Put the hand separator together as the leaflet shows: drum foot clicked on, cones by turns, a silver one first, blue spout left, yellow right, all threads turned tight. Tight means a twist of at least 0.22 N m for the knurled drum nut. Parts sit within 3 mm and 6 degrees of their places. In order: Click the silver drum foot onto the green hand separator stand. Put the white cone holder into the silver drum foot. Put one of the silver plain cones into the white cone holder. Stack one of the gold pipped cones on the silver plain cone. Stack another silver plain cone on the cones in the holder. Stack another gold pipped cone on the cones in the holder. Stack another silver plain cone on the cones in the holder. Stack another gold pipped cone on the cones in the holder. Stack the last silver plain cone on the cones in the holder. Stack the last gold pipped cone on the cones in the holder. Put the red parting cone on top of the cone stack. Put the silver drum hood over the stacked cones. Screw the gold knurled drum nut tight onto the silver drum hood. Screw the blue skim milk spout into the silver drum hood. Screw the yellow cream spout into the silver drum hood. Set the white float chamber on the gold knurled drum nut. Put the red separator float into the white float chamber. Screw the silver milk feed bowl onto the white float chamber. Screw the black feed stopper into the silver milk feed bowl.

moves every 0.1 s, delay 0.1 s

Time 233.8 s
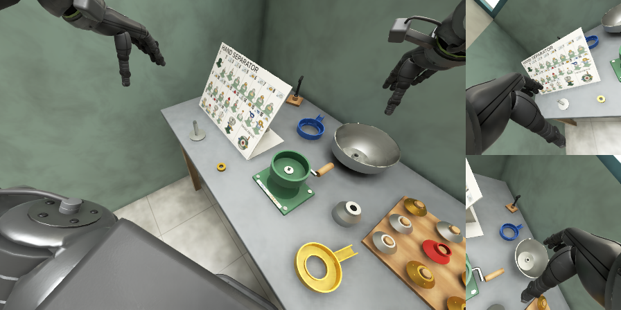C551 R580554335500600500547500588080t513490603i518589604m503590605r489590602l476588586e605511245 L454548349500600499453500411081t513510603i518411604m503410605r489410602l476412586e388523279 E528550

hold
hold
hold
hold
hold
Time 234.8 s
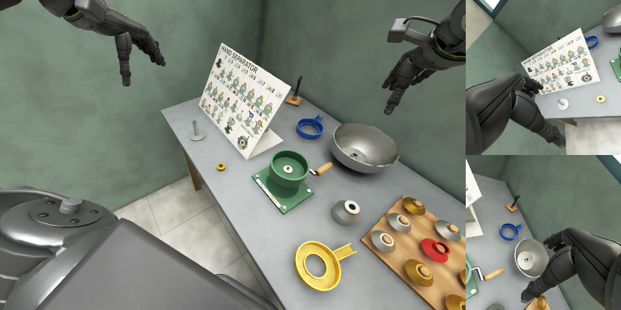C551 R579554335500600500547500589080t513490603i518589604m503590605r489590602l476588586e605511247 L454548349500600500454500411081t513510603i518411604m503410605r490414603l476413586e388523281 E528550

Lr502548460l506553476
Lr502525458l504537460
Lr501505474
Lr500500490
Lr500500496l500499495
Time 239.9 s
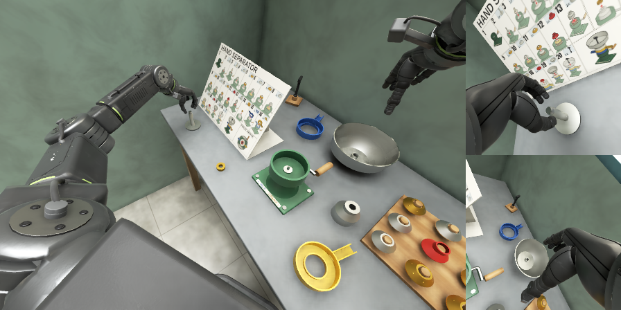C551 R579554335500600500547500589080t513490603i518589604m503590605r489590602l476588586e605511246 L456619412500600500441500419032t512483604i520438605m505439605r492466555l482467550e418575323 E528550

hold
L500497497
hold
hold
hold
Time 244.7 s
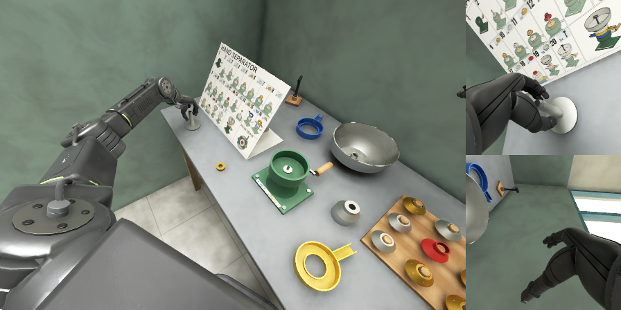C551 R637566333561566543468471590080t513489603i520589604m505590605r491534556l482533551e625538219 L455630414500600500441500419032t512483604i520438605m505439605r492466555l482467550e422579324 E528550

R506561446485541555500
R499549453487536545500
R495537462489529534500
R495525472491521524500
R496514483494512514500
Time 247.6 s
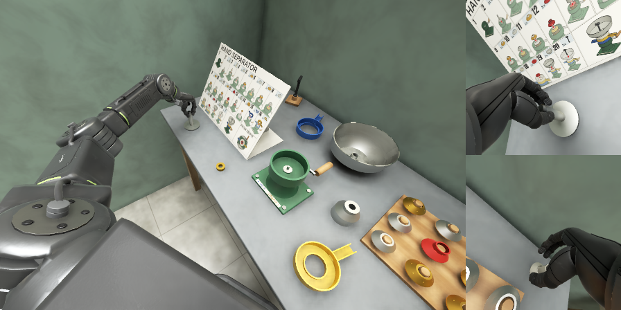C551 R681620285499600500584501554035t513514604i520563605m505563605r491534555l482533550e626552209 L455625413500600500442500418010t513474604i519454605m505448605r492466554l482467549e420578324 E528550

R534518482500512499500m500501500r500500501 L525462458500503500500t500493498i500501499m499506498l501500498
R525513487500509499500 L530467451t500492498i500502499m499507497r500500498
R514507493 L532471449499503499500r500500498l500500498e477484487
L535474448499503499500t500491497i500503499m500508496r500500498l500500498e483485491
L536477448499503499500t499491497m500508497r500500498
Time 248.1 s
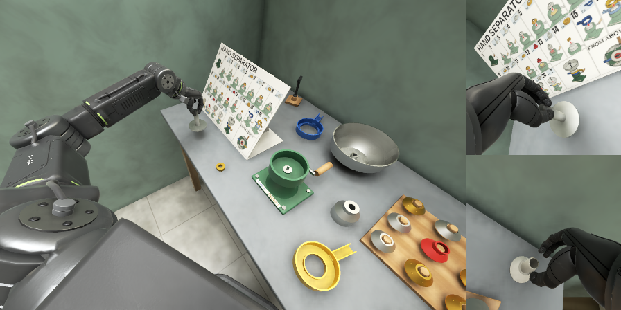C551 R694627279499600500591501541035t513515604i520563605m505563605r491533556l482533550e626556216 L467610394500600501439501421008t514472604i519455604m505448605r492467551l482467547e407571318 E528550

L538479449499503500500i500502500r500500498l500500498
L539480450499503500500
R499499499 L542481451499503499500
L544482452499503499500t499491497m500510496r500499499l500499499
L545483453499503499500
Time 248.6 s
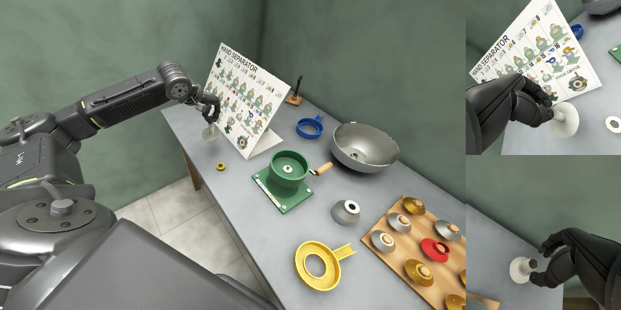C551 R694627279499600500591501541035t513515604i520563605m505563605r491533556l482533550e626556217 L485601372500600501436501423007t513472604i519456604m505448606r492467549l482467544e405568316 E528550

L547484455499503500500e525504519
L549485457499503500500e529496523
L551486460499503500500t499490497r500499499l500499499e536489527
L552487462500503499500e541486527
L554488464500503499500e546483527
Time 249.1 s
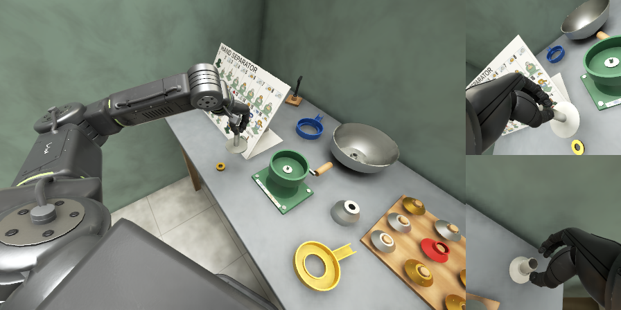C551 R694627279500600500591500541035t513515604i520563605m505563605r491533556l482533550e626556217 L507595353500600500433500426007t513472604i519456604m506448606r492465548l482465543e416568325 E528550

L555490466500503499500e551480525
L557493469500503500500r499499499e555475524
L557496472500503500500e559472519
L553501476500503500500e553472514
L545507480e547476508
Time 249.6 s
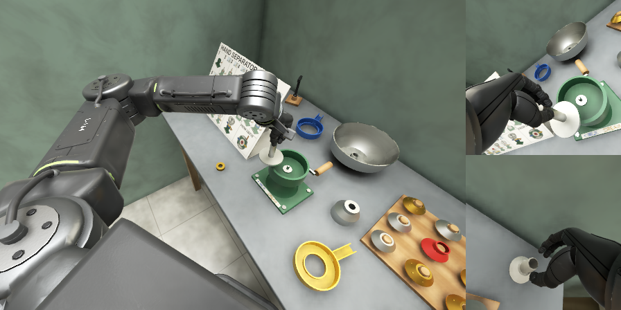C551 R694627279499600500591500541035t513515604i520563605m505563605r491533556l482533550e626557216 L533592339500600501430500429007t513472604i519456604m506448606r491464547l482465543e439559336 E528550

L528514487500502499500e529483504
L513517494e515490501
L503513499e504496500
L499506500
hold
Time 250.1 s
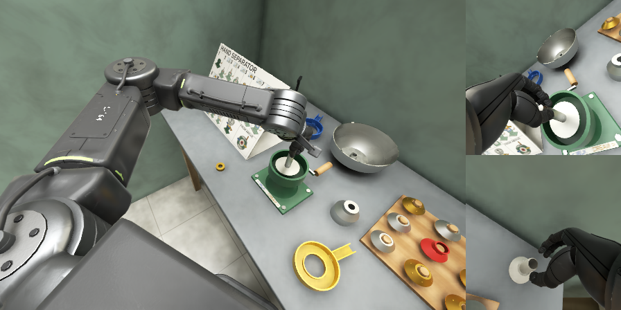C551 R694627279499600500591500541035t513515604i520563605m505563605r491533556l482533550e626556216 L543598335500600501428501430007t513472604i519456604m506448606r491464547l482465543e452552338 E528550

hold
R498507501 L500500499502500499500
R498514503 L501501499504500498500e503495500
R497518503 L501504499
R498516501 L500507499t498490497e503496500
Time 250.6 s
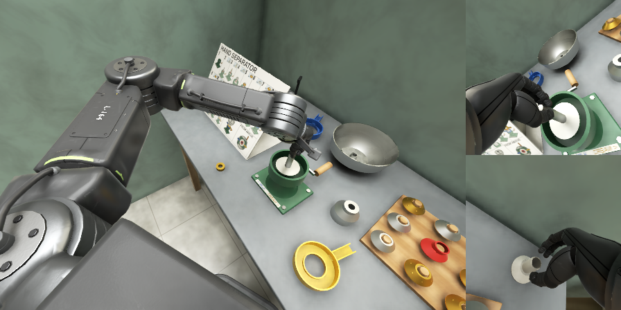C551 R694630280499600500591501541035t513515604i520563605m505563605r491533556l482533550e625557218 L544598335502600504428504430007t513472604i519457604m506448606r491464547l482465543e452551338 E528550

R498510500 L499510500e502499500
R499504500 L499511500
L499506500t502495499i499502500m500502500
R498499499 Lt502496499i499503499m500501500
Lt501503502i501501501m500500502r500502509l501502507
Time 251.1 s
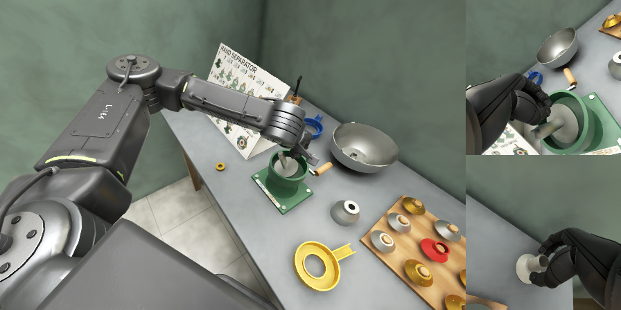C551 R694634280499600500591501541035t513515604i520563605m505563605r491533556l482533550e625560220 L544602335502600504428504430000t512464602i519457604m505456603r491464547l482465543e453550338 E528550

Lt500502502i501501501m500501502
Lt500501502m500502502
Lt500498501
Lt500497501i500501500
Lt501497499i499502499m500502499
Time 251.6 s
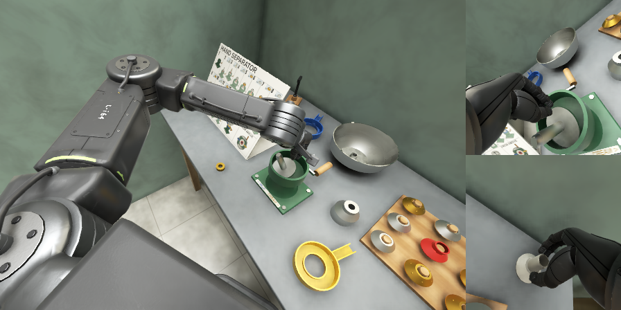C551 R694634280499600500591501541035t513515604i520563605m505563605r491533556l482533550e625560220 L544602335502600504428504431000t512466605i520457605m505457606r491466556l482467550e453550338 E528550

Lt501492497i499505498m500505497r500500498l500500499
Lt501492497m500505498l500500498
Lt501495499i500502500m500503499r500500497
hold
L500493501500503500500t500499499i500499500m500499499
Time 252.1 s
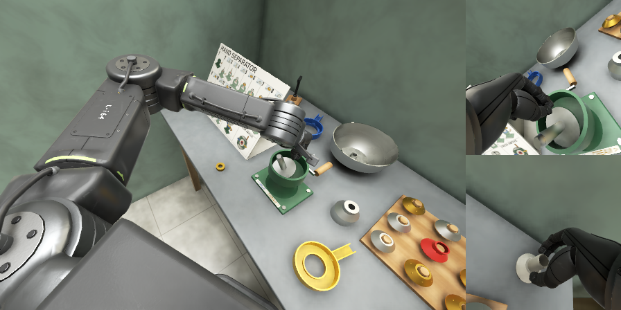C551 R694634280499600500591501541035t513515604i520563605m505563605r491533556l482533550e625560220 L544602335502600504428504431000t513465605i520458605m506458605r491466553l482467548e453550338 E528550

L502485504500506500500t500509500i501490501m500490500r500500501l500500501
L509479514499511500500t500518500i501482501m501482500r500500502
L517479526499516500500t500519500i501482500m499480500
L524484536499519500500i499486499r500500502l500500501
L527493542499521500500
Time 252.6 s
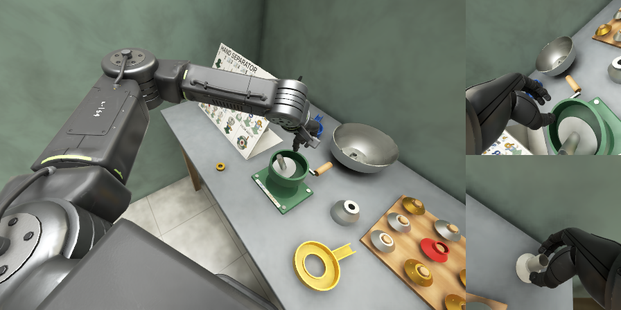C551 R694634280499600500591500541035t513515604i520563605m505563605r491533556l482533550e625560220 L548595341501600503418503442028t513481605i521442606m506440605r491466554l482467549e453548338 E528550

L526504544500521500500
L522514544500521500500l501500501
L511524534500520499500e518518500
L497533521500519499500
L483539505500519500500
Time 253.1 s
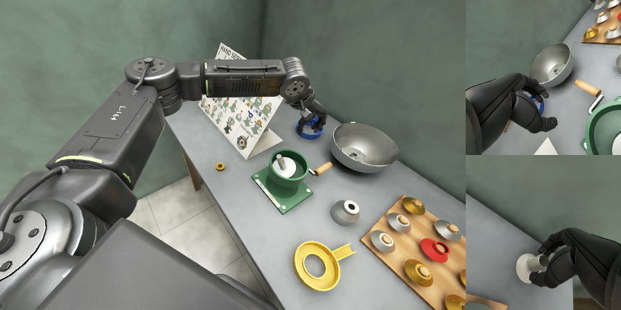C551 R693634280499600500591501541035t513515604i520563605m505563605r491533556l482533550e625560220 L558600359501600501404501471036t513485604i520437605m505436605r491466556l482467550e461551338 E528550

L473541493500520500500
L471541487500520500500
L474541485500520500500
L482538488499515501500
L490532493499509501500
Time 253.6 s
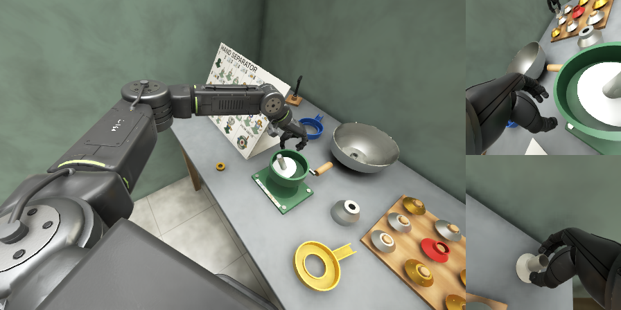C551 R694634280499600500591500541035t513515604i520563605m505563605r491533556l482533550e625560220 L548618356501600501400501502036t513485604i520437605m505436605r491466556l482467550e454562337 E528550

L496520497e503509498
L499510499e503502499
hold
hold
hold
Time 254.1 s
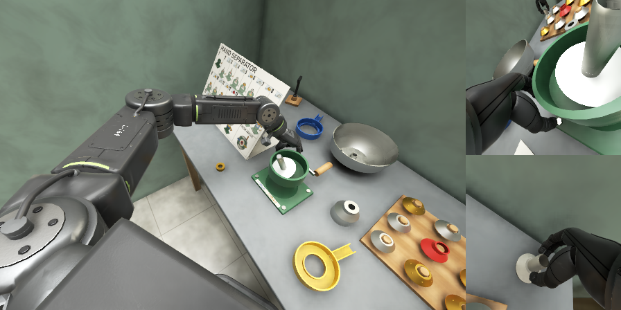C551 R694634280499600500591501541035t513515604i520563605m505563605r491533556l482533550e625560220 L546626355500600500400500507036t513485604i520437605m505436605r491466556l482467550e454567336 E528550

hold
hold
L498499500
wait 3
L498488499
L498475499
L498458500
L498448499
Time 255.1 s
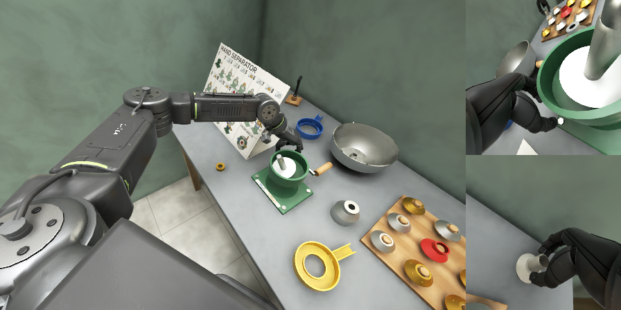C551 R694634280499600500591501541035t513515604i520563605m505563605r491533556l482533550e625560220 L546622355500600500400500507036t513485604i520437605m505436605r491466556l482467550e453565337 E528550

L497443498
L496446494500500499500e494473502
L491455489501499496500e484479500
L485466483503497491500
L477475473504495486500
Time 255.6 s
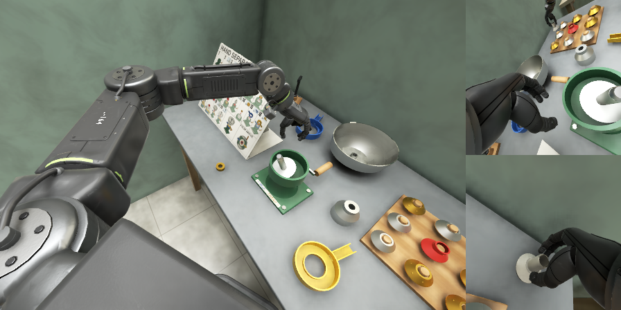C551 R694634280499600500591501541035t513515604i520563605m505563605r491533556l482533550e625560220 L545599353502600501400502506036t513485604i520437605m505436605r491466556l482467550e449554338 E528550

L471483465505494482500
L467492458505493480500
L467501457505493480500
L473506462504495483500
L480507471503497487500
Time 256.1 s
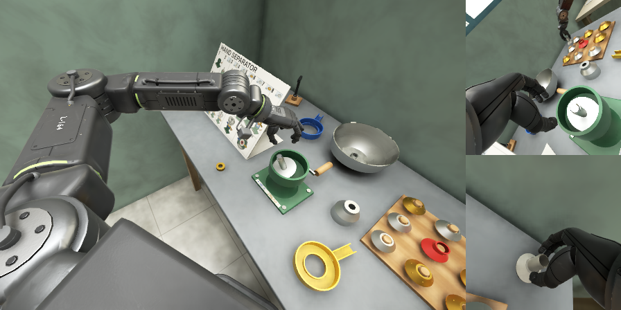C551 R694634280499600500591501541035t513515604i520563605m505563605r491533556l482533550e625560220 L534592339527596511404527497036t513485604i520437605m505436605r491466556l482467550e425555332 E528550

L488505482
hold
hold
hold
hold
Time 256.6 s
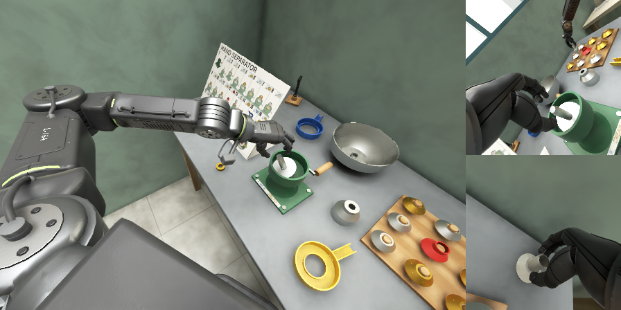C551 R694634280499600500591501541035t513515604i520563605m505563605r491533556l482533550e625560220 L529594332537592514408538496036t513485604i520437605m505436605r491466556l482467550e416559327 E528550

L501505500500500499500t500498500i500502500m500502500
L504511501t500496500
L507519502t500498500
L509523502t500497500i500501500m500501500
L508521502499500499500t500501500
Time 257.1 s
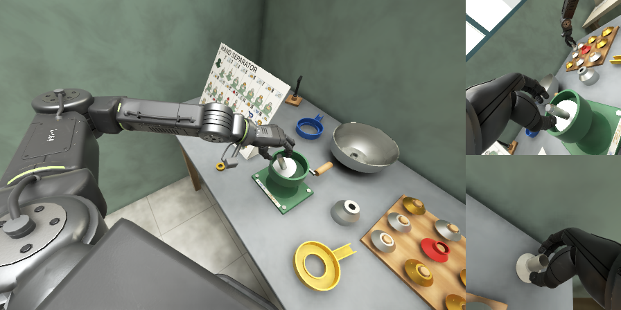C551 R694634280499600500591500541035t513515604i520563605m505563605r491533556l482533550e625560220 L531599332538591514408539496032t513482604i520438605m505438605r491466556l482467550e418562327 E528550

L506515501
L503508501
hold
hold
L499500499
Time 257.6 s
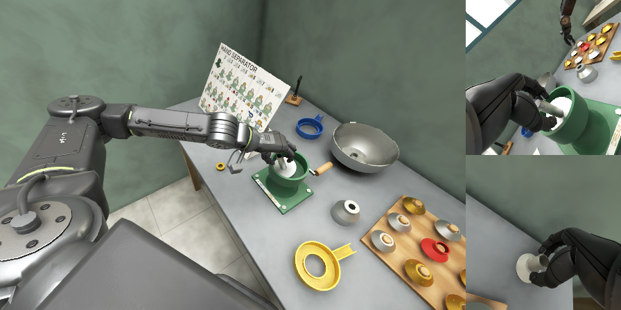C551 R694634280499600500591501541035t513515604i520563605m505563605r491533556l482533550e625560220 L534604333539591513408539495032t513483604i520439605m505438605r491466556l482467550e421566328 E528550

hold
Lt500498500i500502500m500502500
Lt500496500i500505500m500504500
L499499499500499500500m500504500
Lt500496500i500505500m500504500
Lt500496500i500505500m500504500
Lt500496500i500505500m500504500
Lt500496500i500505500m500504500
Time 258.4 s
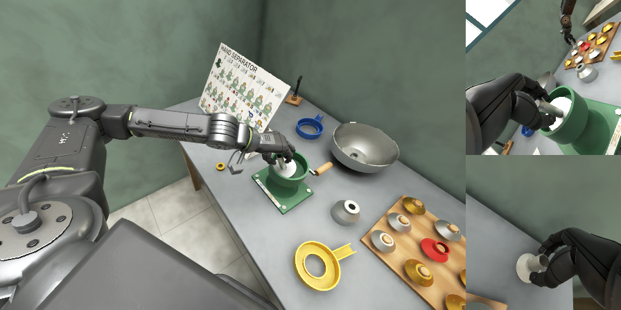C551 R694634280499600500591501541035t513515604i520563605m505563605r491533556l482533550e625560220 L534604333538591514408539495022t513478604i520445605m505444605r491466556l482467550e421566328 E528550

Lt500496500i500505500m500504500
Lt500496500i500505500m500505500
Lt500496500i499500500m500502500
Lt500497499i499502499
Lt501489496i498506497m500505497r500500498l500500498
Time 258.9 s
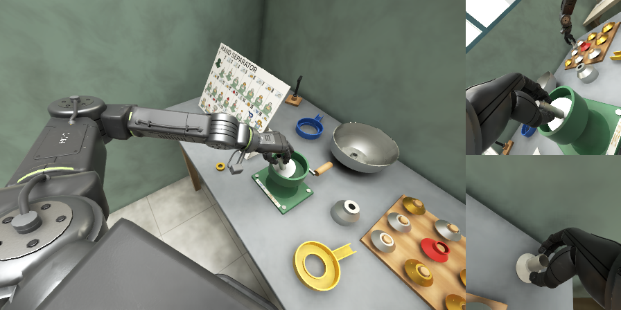C551 R694634280499600500591501541035t513515604i520563605m505563605r491533556l482533550e625560220 L534604333538591514408539495013t513474605i520450606m505448606r491466556l482467550e421566328 E528550

L499500500t502482493i498510496m500509495
L499500500500499500500t502480492i498511496m500510495r500500497
L500499500500499501500m500509496l501500498
L504495501499500505500t501482493r500500498e512491507
L508490502497501510500r500500498l501500498e519482512
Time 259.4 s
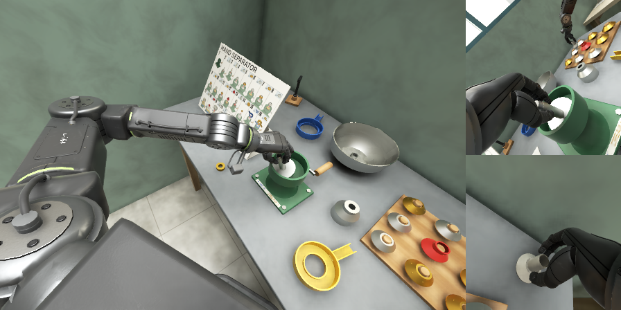C551 R694634280499600500591501541035t513515604i520563605m505563605r491533556l482533550e625560220 L534604333538591514408539494010t513472604i520451605m505449605r491466553l482467548e421566328 E528550

L512488503496501513500r500500498l500500498e528478515
L514489504495500515500e531479515
L515491504495500517500i499509497r500500498l500500498e537478515
L515492504495500517500e538479513
L514493503495501516500e535485510
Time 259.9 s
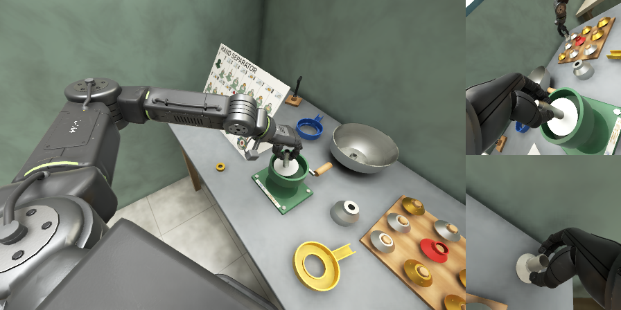C551 R694635280499600500591500541035t513515604i520563605m505563605r491533556l482533550e625560220 L539601335519598507402520493010t513472604i520452605m505448605r492467550l482467545e433558334 E528550

L512493503496501513500r500499498l500499499e531489507
L507496501498500508500e521493504
hold
L499498500500500501500
hold
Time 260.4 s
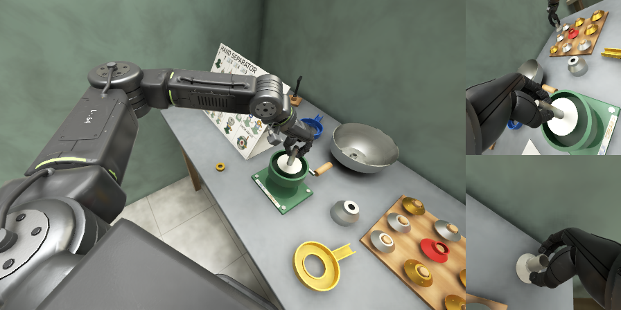C551 R694635280499600500591501541035t513515604i520563605m505563605r491533556l482533550e625560220 L543599335502600502400502493010t513472604i521452605m506448605r492466548l482466544e444553337 E528550

hold
hold
L498507499500500498500
L497514499500500497500
L497516499t503482493r500499499l500499499
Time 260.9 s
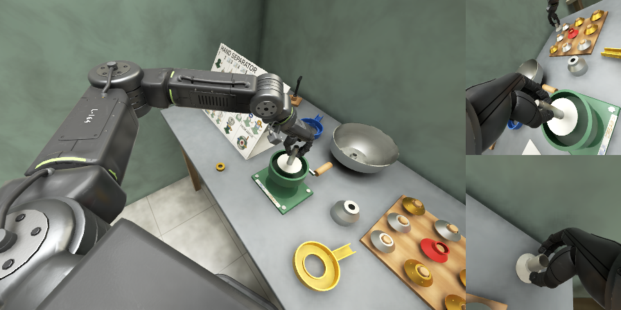C551 R694634280499600500591501541035t513515604i520563605m505563605r491533556l482533550e625560220 L543600336502600502400502493010t513472604i521452605m506448605r492466548l482466544e444553337 E528550

L498514500
hold
L499503499
hold
hold
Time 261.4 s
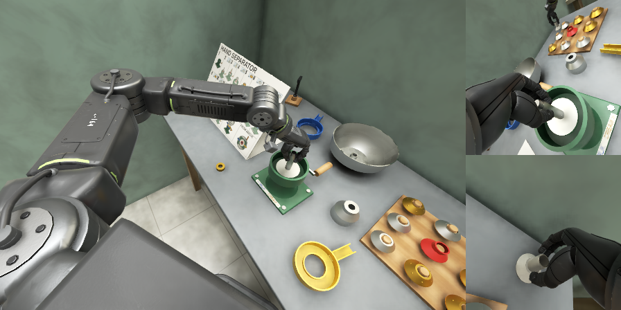C551 R694634280499600500591501541035t513515604i520563605m505563605r491533556l482533550e625560220 L543605336504600502400504493010t513472604i521452605m506448605r492465547l482465543e443556337 E528550

hold
L498501500t504472487i496514494m499515493r500499500
L498502500t505464479i495519490m499519489
Lt505463478
L499504500t506463478i496521490m499520489
L499506500i495517492m501521489
L499509501t505466479i495515493m502522488
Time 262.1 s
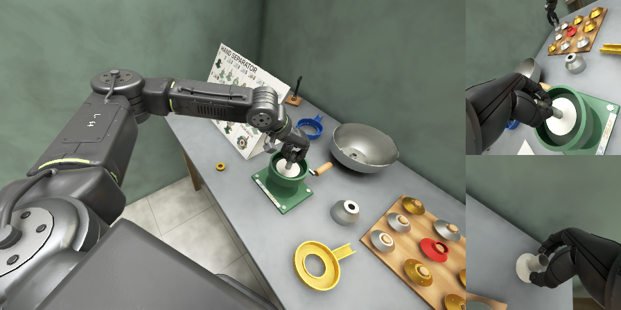C551 R694634280499600500591500541035t513515604i520563605m505563605r491533556l482533550e625560220 L543605336504600502400504493005t514469603i521456604m502448605r492464547l482465543e443557337 E528550

L499512501
L499515501
Lt504465478i494516491m500521489
hold
L500509501
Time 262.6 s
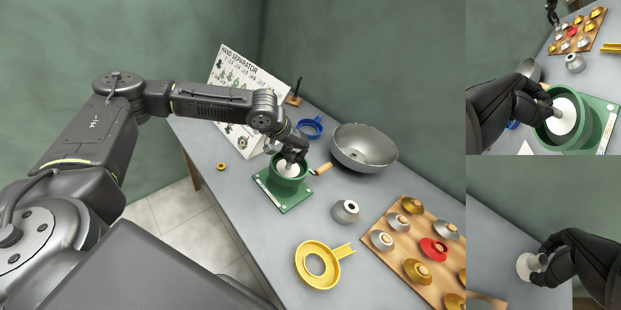C550 R694634281500600500591500541035t513515604i520563605m505563605r491533556l482533550e626560222 L543606337505600503400505493004t515469603i521457604m504448605r492464547l482465543e444558338 E528550

L500504501
L500500501
L500498501
L500497501
hold
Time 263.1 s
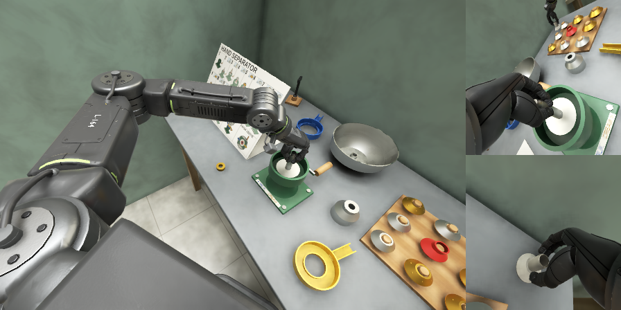C551 R694634281499600500591500541035t513515604i520563605m505563605r491533556l482533550e625560221 L543606336504600502400504493004t515469603i521457603m505448605r492464547l482465543e443557337 E528550

hold
hold
L500497501
L500495501
L500494501
L499499500
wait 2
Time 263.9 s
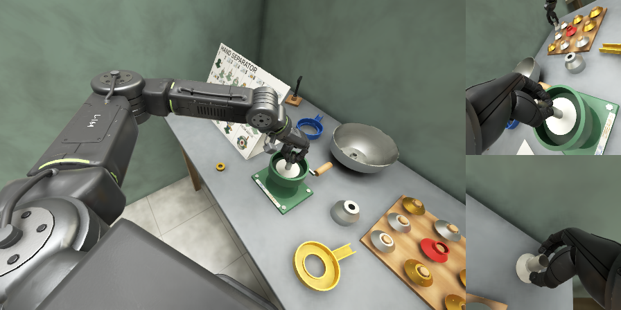C551 R694634280499600500591501541035t513515604i520563605m505563605r491533556l482533550e625560220 L542606335504600502400504493004t515469603i521457604m505447605r492464547l482465543e443557337 E528550

hold
hold
hold
L499499500
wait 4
Rt500505500i500496500m500495500 L500499500500499500500t501481492i497507497m500512495
R499498500500499500500 L500499501t500499500i500501500m500501500
Ri500496500m500495500 Lt500501500i500499500m500499500
Rt500503500i500496500m500495500 L500498501t500501500i500499500m500498500
Rt500503500i500496500m500495500 L499490501t500501499i500498499m500498499
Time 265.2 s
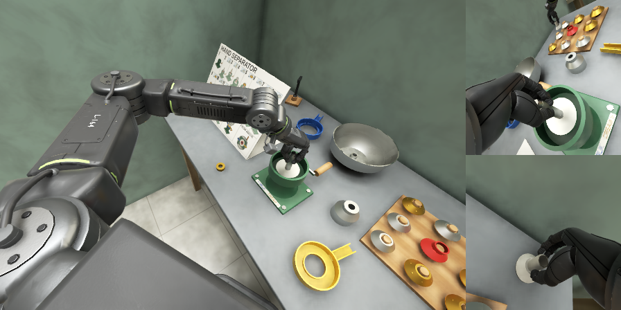C551 R694634280499600500591501541027t513520604i520560605m505559605r491533556l482533550e625560220 L542606336504600502400504492008t515472604i522456604m505446606r492464547l482465543e443557337 E528550

Ri500496500m500495500 L499479501t500501499i500498499m500497500
Rt500503500i500496500m500495500 L498466501500499499500t499507500i500489500m500492500r500500501l500501503
Rt500499500i500496500m500499500 L496459501t498515500i499481500m500488500r500502505
Ri500496500m500501500 L486464506500498500500t498517501i498478501m500486500r500501504l501502505
R498497499t500501500i500501500m500498499 L475475513499497501500t498512501i498486501m500492500l500500503
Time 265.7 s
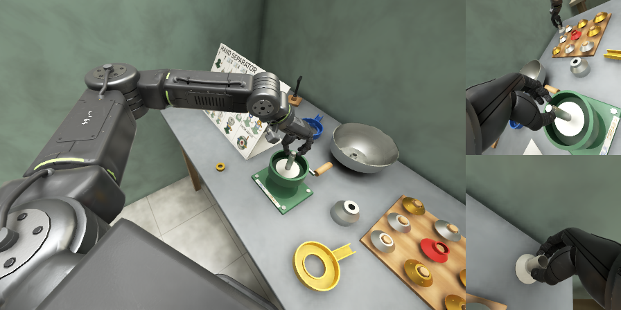C551 R694634280499600500591501542020t513521604i520554605m505554606r491533556l482533550e625560220 L542596336504600502400504491025t514479604i523445604m505439605r492465549l482466545e442553337 E528550

R498488500500499500500t500508499i500499500m500496499r500500499 L462491521499496501500t499505501i498495501m500497500r500500502l500500502
R495476501r500500497l501500498 L454503526499496501500l500500501
R486463504500497499500t500506499 L450514528499495502500r500500502l500500501e460504487
R476455507500495500500t500504499i500497499 L450519527499495502500l500500501e464504486
R464454512500493500500t500505499m500496499r500500498l500501498 L453523526499495502500r500500502l500500501
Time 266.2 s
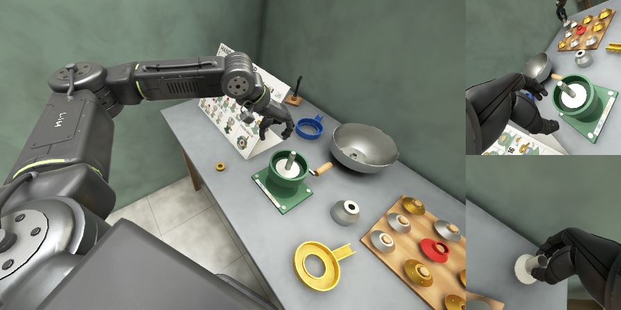C551 R692628281500600500590500543019t513522604i520555606m505553606r492533554l482533548e626557216 L526592345503600501401503485047t513490605i520431605m505431605r492466553l482466548e428552333 E528550

R456457515500493500500t500506499 L458526523499496502500r500501502l501501502
R450462517500493500500t500508498i499497499m500496498r500500498l500500498 L468525518500497501500
R448467519500493501500m500495498r500500498l500500498e499489489 L479521512500497501500
R446471519500492501500t501509498i499496499r500500498e499489493 L489513505
R444474520500492501500r500500498l501501498e499489497
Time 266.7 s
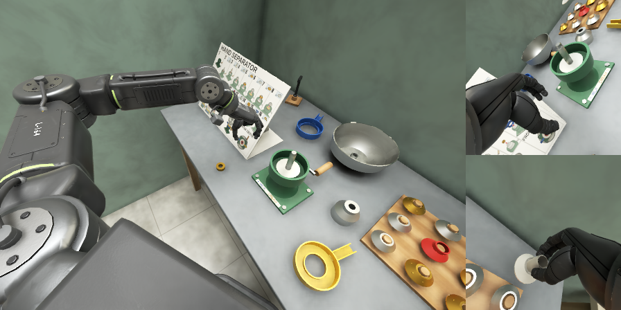C551 R674609288500600500585500552018t513522604i520554605m506553605r492533551l482533546e626550206 L510602355501600500402501480046t512490605i520432605m505431605r492466555l482467550e416555327 E528550

R443477520500492501500m499495498r500501498
R442478520500493501500l500501499
R442479521500493501500
R441480521500492501500
R441482521500492501500t500509498r500501499l500501499
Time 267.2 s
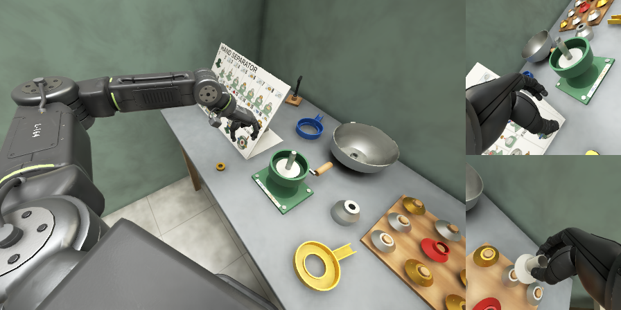C551 R649599297500600500579500561018t513522604i520554605m505552605r492534549l482534544e626546206 L509604355500600500402500479046t512490605i520432605m505431605r492466555l482467550e416555327 E528550

R441483521500492501500e499488524
R440484521500493501500
R440485521499493500500
R440486521499493501500r500501499
R441487521500492501500e492478537
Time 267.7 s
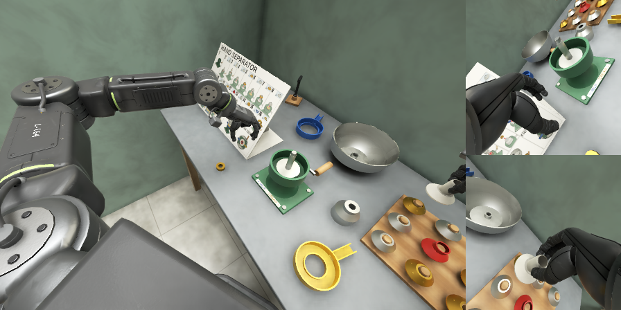C551 R623591307500600500571500570018t513523604i520554605m505552605r492535548l482535543e625541216 L509604355500600500402500479046t512490605i520432605m505431605r492466555l482467550e416555327 E528550

R441488521500492501500e488468538
R441488520500493500500e483463540
R441489520500493500500e479466542
R440489520500493500500e475468542
R441490521500493501500e472470542
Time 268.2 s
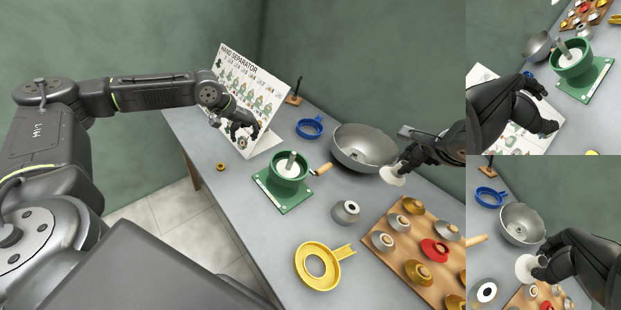C551 R596586316500600500563500578018t513523604i520554605m505552605r492536547l482535543e620529233 L509604355500600500402500479046t512490605i520432605m505431605r492466555l482467550e416555327 E528550

R441491520500493501500e471477541 L500499499
R441493520501493501500e470485541
R441494520501492501500e466486540
R441496521500492500500e461483538
R441497520500493500500e460487537
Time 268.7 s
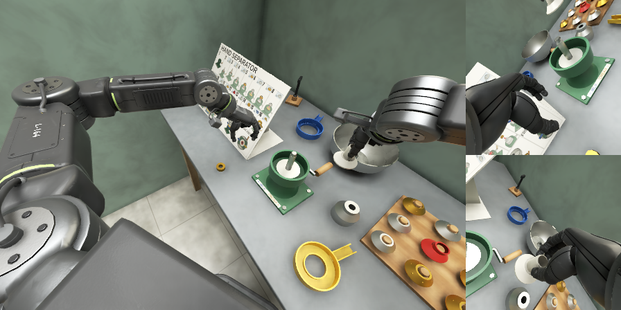C551 R569583326500600500554500584018t513523604i520554605m505552605r492536547l482535543e606518252 L509604355500600500402500479046t512490605i520432605m505431605r492466555l482467550e416555326 E528550

R443500520500493500500e461495536
R448504518501493501500t499509498e466502532
R462509513501495501500
R477513507501497501500
R490510502
